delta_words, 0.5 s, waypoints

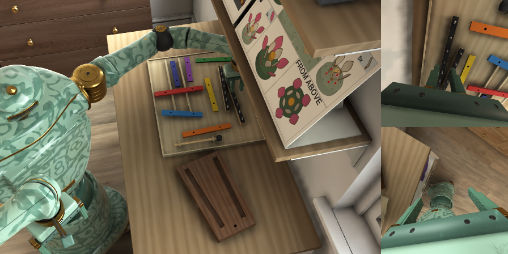R -315 916 327, 0 100 0, -61 0 -79, 110. L 179 1110 975, 0 100 0, -98 0 -19, 26. Base. Camera 1206, 0 82 58, 100 0 0

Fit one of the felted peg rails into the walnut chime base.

R right 0 L left 1 down 66 away 1 B500500500
